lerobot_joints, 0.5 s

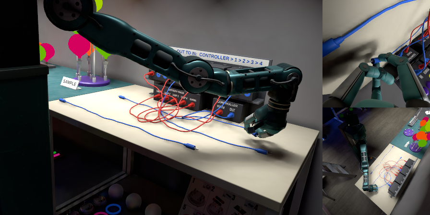R joints 48 59 40 3 -99 -90, 543 -357 32, 51 46 -73, 54 49 69, 21, tips 0 30 107, 13 7 151, -10 6 149. Torso joints 528. Base. Camera -373 -567 367, 80 52 -29, 56 -82 8
{"j1.pos": 48.2, "j2.pos": 59.5, "j3.pos": 40.0, "j4.pos": 3.3, "j5.pos": -99.5, "j6.pos": -90.1, "grip.pos": 14, "thumb_x.pos": 0.0, "thumb_y.pos": 29.8, "thumb_z.pos": 106.7, "index_x.pos": 12.7, "index_y.pos": 7.3, "index_z.pos": 150.6, "middle_x.pos": -10.0, "middle_y.pos": 5.8, "middle_z.pos": 148.5, "t1.pos": 528.4, "forward.pos": 0.0, "left.pos": 0.0, "turn_left.pos": 0.0}

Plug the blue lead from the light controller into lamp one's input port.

{"j1.pos": 51.2, "j2.pos": 61.9, "j3.pos": 30.1, "j4.pos": 2.9, "j5.pos": -92.6, "j6.pos": -99.2, "grip.pos": 14, "thumb_x.pos": 0.0, "thumb_y.pos": 29.7, "thumb_z.pos": 106.7, "index_x.pos": -10.4, "index_y.pos": -5.8, "index_z.pos": 134.1, "middle_x.pos": 11.6, "middle_y.pos": -7.0, "middle_z.pos": 131.0, "t1.pos": 528.4, "forward.pos": 0.1, "left.pos": 0.0, "turn_left.pos": 0.0}
